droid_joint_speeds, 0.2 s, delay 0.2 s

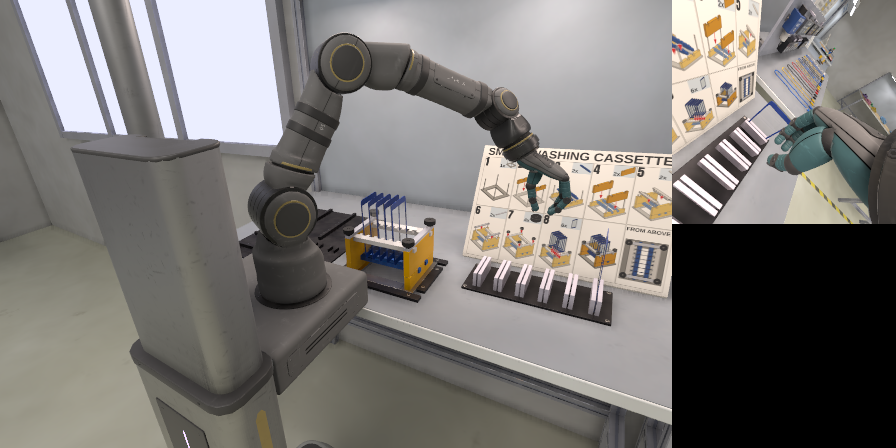R joints 29 23 -13 93 -31 43 67, 405 -375 201, 1 2 -100, 3 -100 -2, 15, tips 13 25 105, 18 53 105, 3 53 105. Torso joints 569. Base. Camera -394 -447 502, 74 54 -40, 56 -82 -8

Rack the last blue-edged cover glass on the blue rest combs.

[0.25, 0.61, 0.04, -0.84, 0.16, 0.17, -0.25, 0.81, 0.000, 0.000, 0.000, 0.000, 0.000, 0.000, 0.000, 0.000, 0.000, 0.000, 0.000, 0.000, 0.00]
